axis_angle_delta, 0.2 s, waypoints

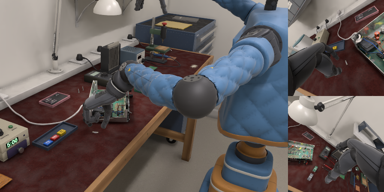R 498 19 375, 0 0 -100, 100 0 0, 96, tips 17 -13 122, 29 106 124, 6 107 125, -18 107 121. L 491 423 50, 0 0 -100, -88 -48 -1, 16, tips 17 -24 124, 26 -69 125, 6 -44 75, -13 -40 67. Camera 31 1116 546, 36 -83 -42, -90 -42 7

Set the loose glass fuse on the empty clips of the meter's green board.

right position: 0.0 0.0 0.0; rotation: 0.67 -0.71 -0.21 0.1
left position: 0.6 -0.5 -0.8; rotation: 0.39 -0.84 0.37 0.2; gripper: 1.6; thumb: 0.0 0.0 0.0; index: 0.0 0.0 0.0; middle: 0.0 0.0 0.0; ring: 0.0 0.0 -0.1
